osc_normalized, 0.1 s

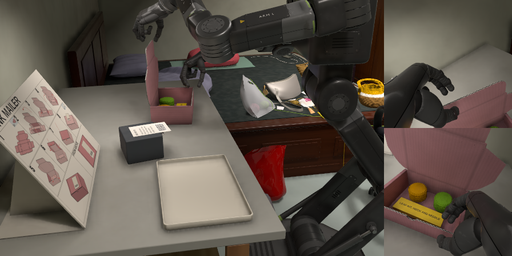R 417 -243 893, 2 42 -91, 100 0 2, 29, tips 15 25 124, 24 69 125, 7 68 125, -10 40 66, -21 39 59. L 561 -129 1099, 13 -34 -93, -99 1 -14, 29, tips 15 -25 124, 23 -69 126, 6 -69 125, -10 -40 66, -21 -39 60. Base. Camera 354 1215 1333, 5 -92 -40, -100 -4 -3

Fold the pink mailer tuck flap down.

[-0.002, 0.005, -0.017, 0.000, 0.000, 0.000, 0.41, 0.000, 0.000, 0.000, 0.000, 0.000, 0.000, 0.000, 0.000, 0.000, 0.000, 0.000, 0.000, 0.000, 0.000, 0.000, 0.004, -0.006, -0.014, 0.000, 0.000, 0.000, 0.41, 0.000, 0.000, 0.000, 0.000, 0.000, 0.000, 0.000, 0.000, 0.000, 0.000, 0.000, 0.000, 0.000, 0.000, 0.000, 0.000, 0.000, 0.000]
